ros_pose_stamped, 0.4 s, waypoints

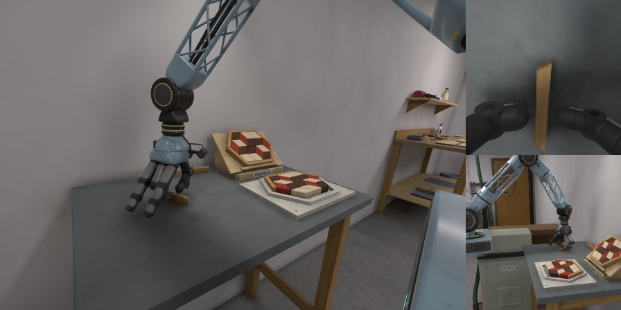R 698 51 23, 1 0 -100, -37 93 -1, 25, tips 0 -26 157, 30 125 157, 0 22 160, -30 121 160. Base. Camera 183 343 295, 68 -69 -24, -70 -71 7
pose: {position: {x: 0.6979, y: 0.0512, z: 0.0232}, orientation: {x: -0.190, y: 0.982, z: -0.003, w: 0.002}}
gripper: {position: 0.0253}
thumb: {thumb_x: 0.0000, thumb_y: -0.0263, thumb_z: 0.1573}
index: {index_x: 0.0303, index_y: 0.1246, index_z: 0.1571}
middle: {middle_x: 0.0000, middle_y: 0.0223, middle_z: 0.1597}
ring: {ring_x: -0.0303, ring_y: 0.1214, ring_z: 0.1601}
base: {forward: 0.0000, left: 0.0000, turn_left: 0.000}

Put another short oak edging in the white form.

pose: {position: {x: 0.6974, y: 0.0514, z: 0.0234}, orientation: {x: -0.190, y: 0.982, z: -0.003, w: 0.003}}
gripper: {position: 0.0198}
thumb: {thumb_x: 0.0000, thumb_y: -0.0251, thumb_z: 0.1577}
index: {index_x: 0.0303, index_y: 0.1255, index_z: 0.1570}
middle: {middle_x: 0.0000, middle_y: 0.0191, middle_z: 0.1600}
ring: {ring_x: -0.0303, ring_y: 0.1248, ring_z: 0.1571}
